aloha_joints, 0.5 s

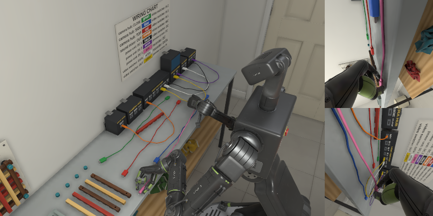R joints 11 12 -27 123 -46 -101 -14, 425 -288 923, 1 -83 -55, 100 1 0, 1, tips 16 35 125, 16 57 126, 7 45 62, -10 43 56, -22 42 51. L joints 28 45 -63 118 -18 -110 32, 409 331 850, -1 83 -56, -100 -2 -1, 10, tips 14 -29 124, 15 -64 125, 6 -44 74, -10 -41 66, -21 -39 60. Torso joints 430. Base. Camera -73 905 1911, 42 -66 -62, -85 -52 -1
[0.492, 0.778, -1.094, 2.067, -0.309, -1.915, 0.559, 0.10, 0.014, -0.029, 0.124, 0.015, -0.064, 0.125, 0.006, -0.044, 0.074, -0.010, -0.041, 0.066, -0.021, -0.039, 0.060, 0.191, 0.216, -0.467, 2.155, -0.796, -1.756, -0.236, 0.01, 0.016, 0.035, 0.125, 0.016, 0.057, 0.126, 0.007, 0.045, 0.062, -0.010, 0.043, 0.056, -0.022, 0.042, 0.051, 0.430, 0.000, 0.000, 0.000]

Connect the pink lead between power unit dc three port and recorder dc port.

[0.489, 0.779, -1.093, 2.081, -0.303, -1.923, 0.557, 0.00, 0.017, -0.053, 0.116, 0.019, -0.042, 0.117, 0.006, -0.044, 0.070, -0.010, -0.041, 0.062, -0.021, -0.039, 0.056, 0.191, 0.216, -0.467, 2.156, -0.796, -1.756, -0.236, 0.00, 0.017, 0.046, 0.121, 0.018, 0.045, 0.122, 0.007, 0.045, 0.063, -0.011, 0.043, 0.055, -0.021, 0.042, 0.051, 0.430, 0.000, 0.000, 0.000]
